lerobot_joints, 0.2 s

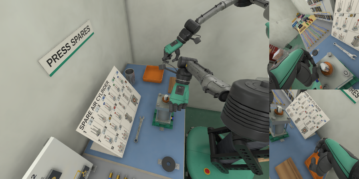R joints 112 69 -123 115 75 -40 28, 481 -227 229, -1 1 -100, 90 43 0, 8, tips 17 30 106, 18 64 108, 6 44 74, -10 40 66, -21 39 60. L joints 97 14 -113 92 82 -103 161, 440 75 185, 1 0 -100, -12 -99 0, 2, tips 18 -34 106, 18 -58 107, 7 -43 71, -10 -40 63, -21 -40 57. Torso joints 359. Base. Camera 475 452 729, 25 -63 -74, -96 -26 -10
{"right_j1.pos": 112.2, "right_j2.pos": 68.7, "right_j3.pos": -122.9, "right_j4.pos": 114.8, "right_j5.pos": 74.6, "right_j6.pos": -40.2, "right_j7.pos": 28.0, "right_grip.pos": 9, "right_thumb_x.pos": 17.1, "right_thumb_y.pos": 30.4, "right_thumb_z.pos": 106.3, "right_index_x.pos": 17.6, "right_index_y.pos": 63.6, "right_index_z.pos": 107.7, "right_middle_x.pos": 6.5, "right_middle_y.pos": 43.8, "right_middle_z.pos": 73.9, "right_ring_x.pos": -9.7, "right_ring_y.pos": 40.5, "right_ring_z.pos": 66.2, "right_little_x.pos": -21.5, "right_little_y.pos": 39.1, "right_little_z.pos": 59.5, "left_j1.pos": 97.4, "left_j2.pos": 13.6, "left_j3.pos": -112.9, "left_j4.pos": 92.0, "left_j5.pos": 82.1, "left_j6.pos": -103.0, "left_j7.pos": 160.6, "left_grip.pos": 2, "left_thumb_x.pos": 17.7, "left_thumb_y.pos": -34.2, "left_thumb_z.pos": 105.6, "left_index_x.pos": 18.4, "left_index_y.pos": -58.2, "left_index_z.pos": 106.9, "left_middle_x.pos": 6.6, "left_middle_y.pos": -43.3, "left_middle_z.pos": 71.3, "left_ring_x.pos": -9.6, "left_ring_y.pos": -40.3, "left_ring_z.pos": 63.3, "left_little_x.pos": -20.7, "left_little_y.pos": -39.5, "left_little_z.pos": 57.2, "t1.pos": 359.4, "forward.pos": 0.0, "left.pos": 0.0, "turn_left.pos": 0.0}

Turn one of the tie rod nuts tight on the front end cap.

{"right_j1.pos": 112.4, "right_j2.pos": 68.6, "right_j3.pos": -122.8, "right_j4.pos": 114.7, "right_j5.pos": 74.9, "right_j6.pos": -40.4, "right_j7.pos": 27.9, "right_grip.pos": 8, "right_thumb_x.pos": 17.3, "right_thumb_y.pos": 30.5, "right_thumb_z.pos": 106.3, "right_index_x.pos": 17.5, "right_index_y.pos": 63.5, "right_index_z.pos": 107.5, "right_middle_x.pos": 6.4, "right_middle_y.pos": 43.1, "right_middle_z.pos": 73.4, "right_ring_x.pos": -9.7, "right_ring_y.pos": 40.4, "right_ring_z.pos": 65.9, "right_little_x.pos": -21.1, "right_little_y.pos": 39.2, "right_little_z.pos": 59.0, "left_j1.pos": 101.7, "left_j2.pos": 17.5, "left_j3.pos": -116.8, "left_j4.pos": 102.3, "left_j5.pos": 72.9, "left_j6.pos": -95.5, "left_j7.pos": 146.6, "left_grip.pos": 0, "left_thumb_x.pos": 18.6, "left_thumb_y.pos": -42.9, "left_thumb_z.pos": 101.6, "left_index_x.pos": 20.4, "left_index_y.pos": -50.2, "left_index_z.pos": 102.8, "left_middle_x.pos": 6.6, "left_middle_y.pos": -43.3, "left_middle_z.pos": 68.3, "left_ring_x.pos": -9.6, "left_ring_y.pos": -40.3, "left_ring_z.pos": 61.2, "left_little_x.pos": -20.5, "left_little_y.pos": -39.2, "left_little_z.pos": 55.5, "t1.pos": 357.8, "forward.pos": 0.0, "left.pos": -0.1, "turn_left.pos": 0.0}
